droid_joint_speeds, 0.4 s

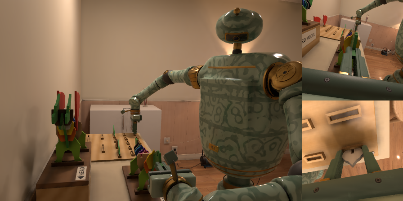R joints 70 94 -108 66 -81 59 -43, 236 -714 28, 1 1 -100, -17 -98 -1, 39. L joints 37 36 -35 73 -75 101 -126, 462 144 160, -17 -98 1, -98 17 0, 6. Torso joints 330. Base. Camera 745 693 428, -40 -91 -12, -92 40 4

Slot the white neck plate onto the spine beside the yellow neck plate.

[0.02, 0.07, 0.09, 0.06, -0.12, 0.10, 0.02, 0.74, 0.00, 0.00, 0.00, 0.00, 0.00, 0.00, 0.00, 1.00, 0.000, 0.000, 0.000, 0.000]
